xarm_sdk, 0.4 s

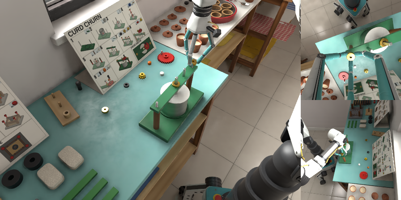R 299 -372 981, 0 1 -100, 98 19 0, 24, tips 0 -19 199, 16 9 199, -16 9 200. Base. Camera 370 333 1556, 9 -64 -76, -99 -14 0
arm.set_servo_cartesian([299.3, -372.4, 980.9, -179.9, -0.3, 100.9])
arm.set_gripper_position(118)
arm.move_thumb(0.0, -18.9, 198.7)
arm.move_index(16.4, 9.1, 199.1)
arm.move_middle(-15.7, 8.6, 199.6)
base.move(0.0, 0.0, 0.0)

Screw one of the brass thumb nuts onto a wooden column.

arm.set_servo_cartesian([299.4, -371.8, 973.0, -179.9, -0.3, 100.7])
arm.set_gripper_position(44)
arm.move_thumb(0.0, -10.5, 196.6)
arm.move_index(4.1, 2.3, 195.1)
arm.move_middle(-2.5, 1.4, 195.3)
base.move(-0.1, -0.1, 0.0)
